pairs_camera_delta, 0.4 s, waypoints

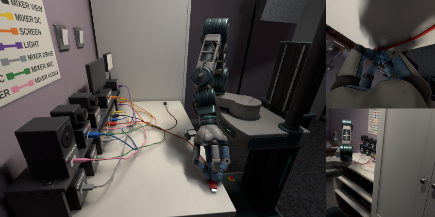R 162 212 526, 3 95 -31, 100 -4 -3, 5, tips 0 -13 152, 6 0 158, 0 11 160, -7 0 158. Base. Camera 430, 1 -92 -40

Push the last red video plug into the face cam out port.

position x=+0 y=-24 z=-11 grip=-5 thumb thumb_x=+0 thumb_y=-5 thumb_z=+6 index index_x=-1 index_y=+0 index_z=+0 middle middle_x=+0 middle_y=-5 middle_z=-2 ring ring_x=+1 ring_y=+0 ring_z=+0 | base forward=+0 left=+0 turn_left=+0.0
